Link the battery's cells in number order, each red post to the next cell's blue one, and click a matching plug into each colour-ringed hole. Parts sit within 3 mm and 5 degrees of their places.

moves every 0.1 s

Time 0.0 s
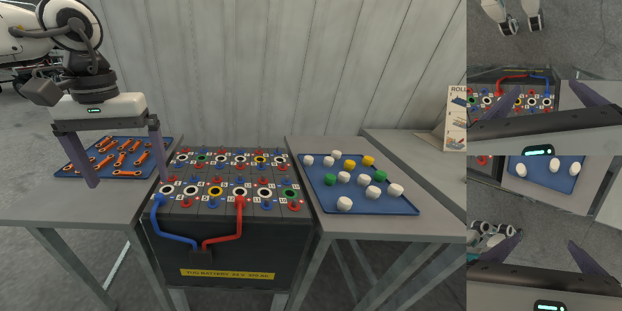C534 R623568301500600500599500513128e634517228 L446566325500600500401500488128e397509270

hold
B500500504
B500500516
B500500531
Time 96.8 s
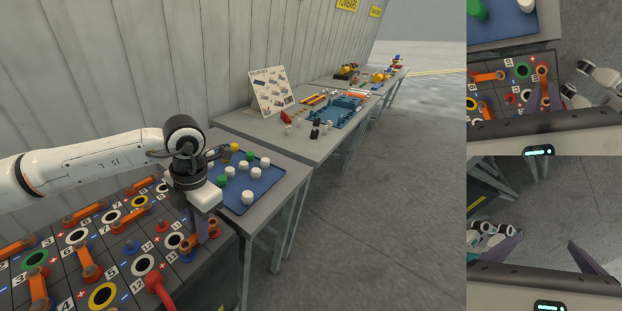C534 R623567300500600500599500512128e634517228 L480605318500600499573500432017e412544287

L500516500
L500513500501500500512
L500508500
hold
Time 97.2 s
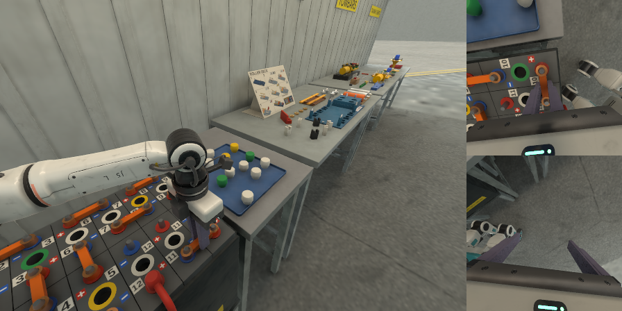C534 R623567300500600500599500513128e634517228 L480610319500600500573500432018e412547286

hold
hold
hold
hold
hold
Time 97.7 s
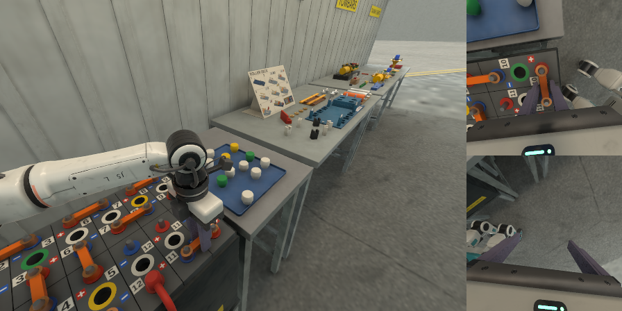C534 R623567300500600500599500513128e634517228 L480611318500600500573500432029e412547286

L500490500
L498480499
L487476492
L474479483
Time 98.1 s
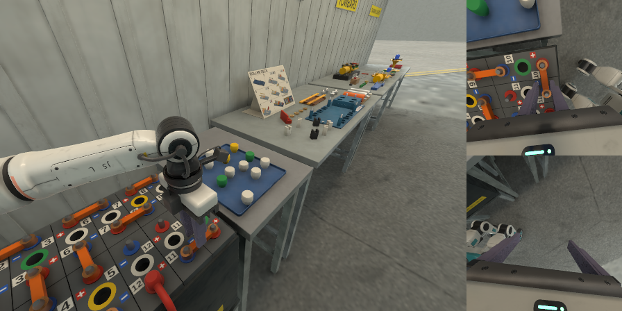C534 R623568300500600500599500512128e633517228 L476603316500600501573500432029e409544285

L462486476
L455494471
L453499469
L453500469499501501500
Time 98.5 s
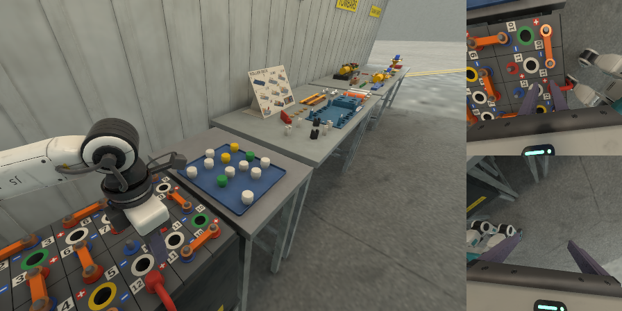C534 R623567300500600500599500512128e634517228 L457600304500600501573500432029e391543274

L453501469
L453501469
L453500470
L453500470
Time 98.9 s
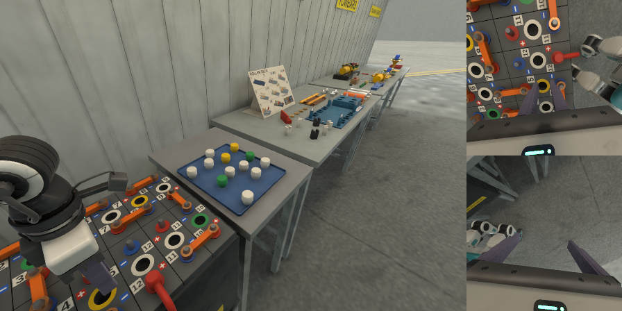C534 R623567300500600500599500512128e634517228 L437600291500600501572501431029e374543255

L453500470
L453500470
L453500470
L453500470
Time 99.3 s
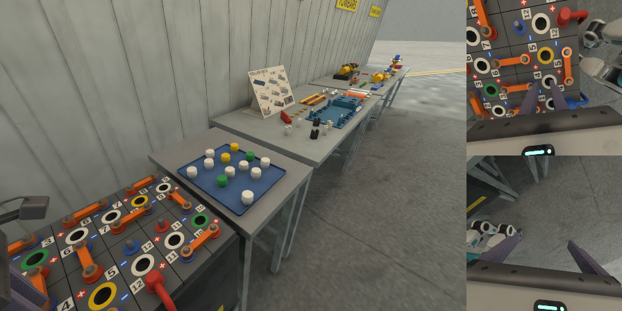C534 R623567300500600500599500512128e634517228 L416600278500600501572500431029e364542228

L453500469
L453500469
L453500470499501500500
L453500470e511497444
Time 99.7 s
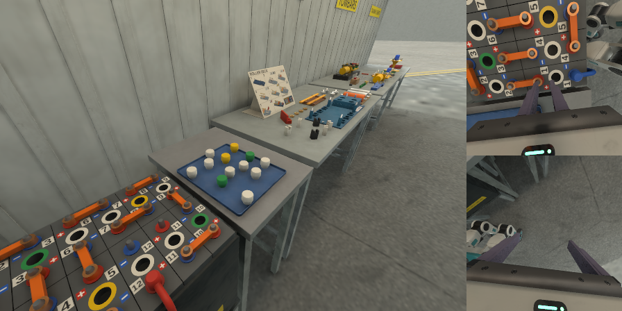C534 R623567300500600500599500513128e634517228 L396600265501600500572500430029e364540200

L453500470e515499449
L453500470500500501500e517500454
L453501470e518499460
L454503471e517499468
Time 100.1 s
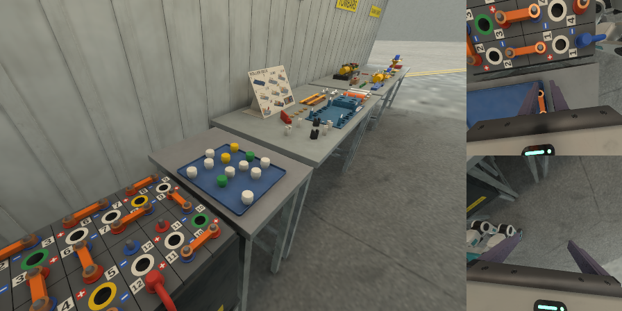C534 R623567300500600500599500512128e634517228 L375600252500600500572500430029e371539179

L457507472e515500475
L462509475
L470509481
L480507488
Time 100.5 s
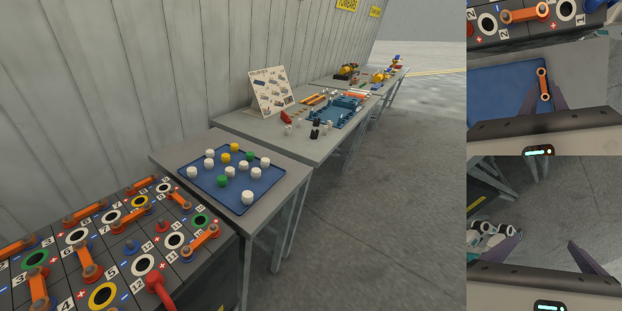C534 R623567300500600500599500513128e634517228 L360604242501600500572500430029e377539170

L490506494
L497506498
hold
hold
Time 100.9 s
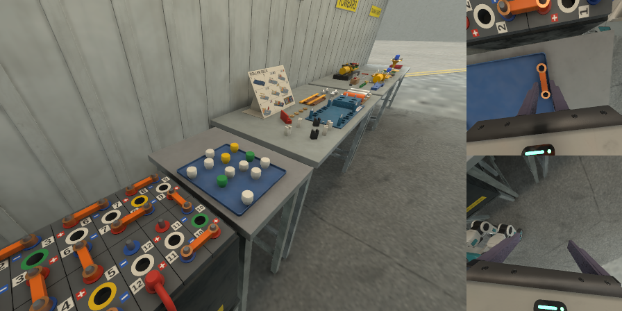C534 R623567300500600500599500513128e634517228 L359606241500600500572500430029e378539169

hold
L500513501
L499524501500501500471
L499519501
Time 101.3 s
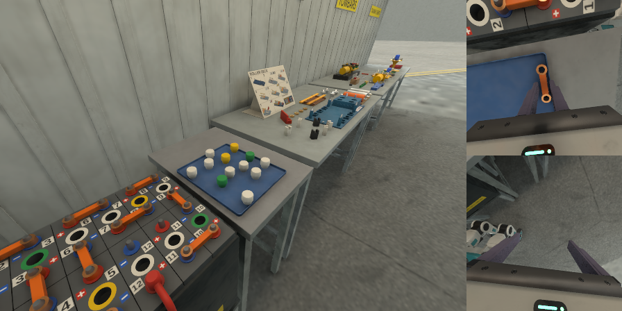C534 R623567300500600500599500513128e634517228 L358612242500600500571500430029e377538169

L500507500
hold
hold
hold
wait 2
